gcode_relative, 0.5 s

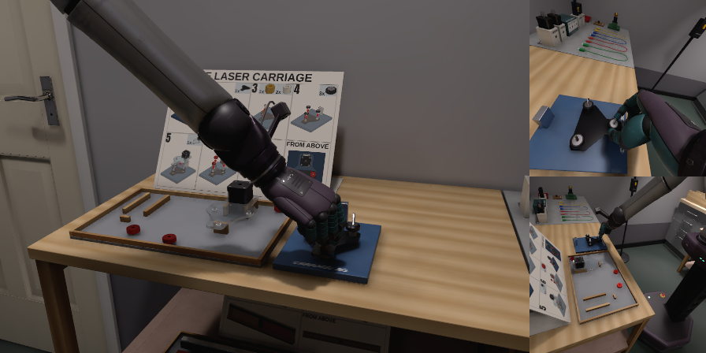R 591 -264 56, 38 -4 -93, -11 -99 0, 10, tips 16 30 124, 16 64 125, 7 44 67, -10 41 59, -21 41 54. Camera -26 -503 388, 83 46 -33, 48 -88 -2

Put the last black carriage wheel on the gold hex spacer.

G91 G1 X0.1 Y0.3 Z-0.3 A0.0 B0.0 C0.0 S10.5
M100 (thumb) 0.6 -5.4 1.0
M100 (index) 0.1 4.3 1.0
